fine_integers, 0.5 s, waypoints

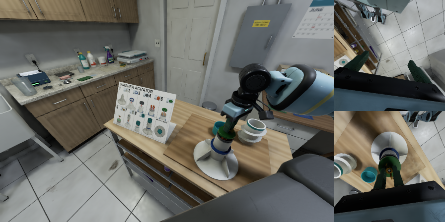R 343 -360 236, 1 0 -100, -21 98 0, 19. L 227 286 424, 0 0 -100, 0 100 0, 110. Base. Head -17 37. Camera 113 -26 564, 76 -24 -60, -30 -96 0
34263,-36041,23648,-3245,31163,-36,1875,22690,28647,42401,4,-31394,49,11000,0,0,0,-3006,6491

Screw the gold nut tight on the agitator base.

34240,-36001,23469,14061,28008,21,1292,22684,28702,42517,3,-31412,7,11000,-8,25,-2,-2999,6491
